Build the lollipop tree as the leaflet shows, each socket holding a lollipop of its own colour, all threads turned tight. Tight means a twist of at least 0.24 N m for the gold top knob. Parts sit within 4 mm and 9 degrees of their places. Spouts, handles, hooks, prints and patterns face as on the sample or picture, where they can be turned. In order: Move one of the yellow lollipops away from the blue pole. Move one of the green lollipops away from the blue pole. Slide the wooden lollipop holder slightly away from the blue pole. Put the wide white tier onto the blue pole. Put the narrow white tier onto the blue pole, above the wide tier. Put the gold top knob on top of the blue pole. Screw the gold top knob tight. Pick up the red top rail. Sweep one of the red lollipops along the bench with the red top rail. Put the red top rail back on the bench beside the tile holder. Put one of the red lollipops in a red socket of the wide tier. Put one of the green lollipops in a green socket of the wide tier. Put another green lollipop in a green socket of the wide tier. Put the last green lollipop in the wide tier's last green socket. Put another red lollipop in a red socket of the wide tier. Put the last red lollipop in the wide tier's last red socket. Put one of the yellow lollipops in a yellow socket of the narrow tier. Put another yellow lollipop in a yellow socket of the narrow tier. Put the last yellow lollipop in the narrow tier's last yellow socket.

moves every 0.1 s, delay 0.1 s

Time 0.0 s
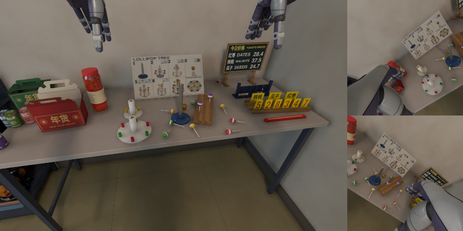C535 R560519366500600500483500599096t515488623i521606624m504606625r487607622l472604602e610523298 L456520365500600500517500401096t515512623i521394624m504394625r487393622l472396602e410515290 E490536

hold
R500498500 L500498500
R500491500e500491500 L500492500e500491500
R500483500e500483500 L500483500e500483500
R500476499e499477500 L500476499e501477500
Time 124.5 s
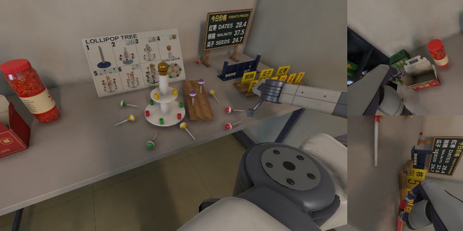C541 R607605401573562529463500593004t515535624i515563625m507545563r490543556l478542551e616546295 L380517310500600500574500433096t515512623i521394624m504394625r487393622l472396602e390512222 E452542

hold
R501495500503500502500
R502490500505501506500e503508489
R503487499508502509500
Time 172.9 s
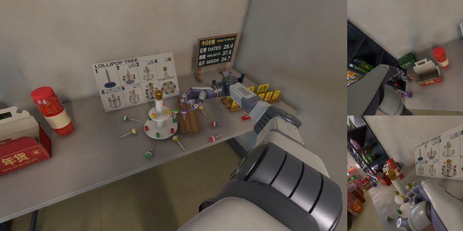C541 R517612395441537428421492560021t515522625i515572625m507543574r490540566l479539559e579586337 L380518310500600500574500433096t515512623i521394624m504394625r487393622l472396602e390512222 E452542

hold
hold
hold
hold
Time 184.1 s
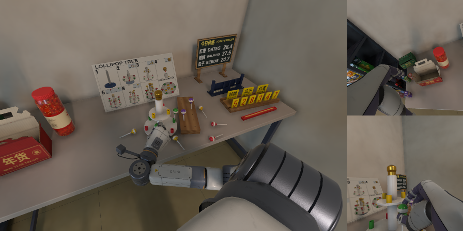C541 R483626377493539592564432534011t515529624i515565625m507545563r490542556l478541552e553624314 L380518310500600500574500433096t515512623i521394624m504394625r487393622l472396602e390512222 E452542

R500499498t500499500i500501500r500499500
R501498496t500497500i500503500r500499500e499506489
R501496491499500502500t500495500i500505500e499508483
R501494485497500503500t500493500i500507500m500499505r500500503l500499502e499511477
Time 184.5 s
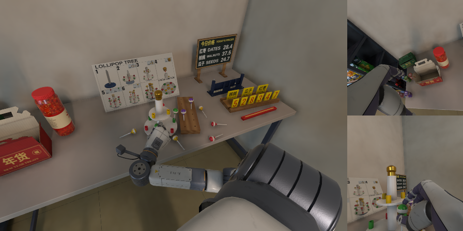C541 R484626376493539592564431534014t514527625i515567626m507545563r490542556l478541552e552626311 L380517310500600500574500433096t515512623i521394624m504394625r487393622l472396602e390512222 E452542

R500494480493501507500t500495500m500498507r500499504l500498506e495513473
R499498478490502512500m499499507r500499507e492512473
R497502478488502514500t501499500m499500506l500500503
R496506479488502515500r500500504l501500502
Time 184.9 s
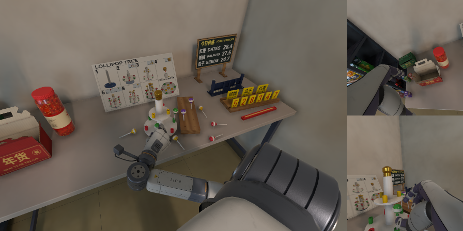C541 R483624369490547588571442539022t514521625i515573626m507543570r490541561l478539557e551630300 L380517310500600500574500433096t515512623i521394624m504394625r487393622l472396602e390512222 E452542

R495509480489503515500
R494510480489503515500m500500501r500500502
R493511481489503515500l500500501
R493513482489503515500
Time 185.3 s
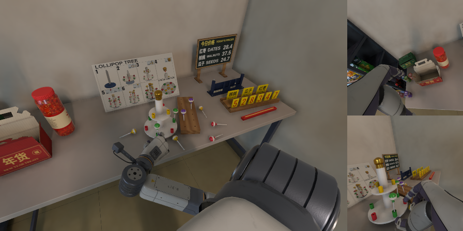C541 R481628360481557580583466544023t515520625i515574626m506543573r490540565l479539558e546634291 L380518310500600500574500433096t515512623i521394624m504394625r487393622l472396602e390512222 E452542

R493516484490503515500e493504483
R494518488490502515500
R495520496492502511500
R495520503495501508500
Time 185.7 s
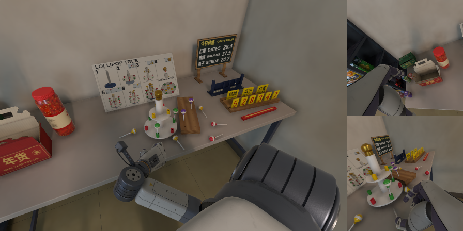C541 R478635353471563572589492544023t515520625i515574626m506543574r490540566l478539559e543635284 L380517310500600500574500433096t515512623i521394624m504394625r487393622l472396602e390512222 E452542

R497513504
R499506502499500501500
R500501500
hold
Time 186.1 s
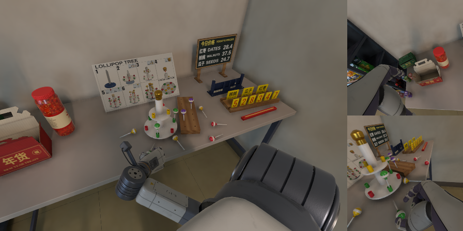C541 R476640354467564569590500543023t515520625i515574626m506543574r490540566l478539559e542636281 L380517310500600500574500433096t515512623i521394624m504394625r487393622l472396602e390512222 E452542

R500501500
R499508504
R497515507
R496518508
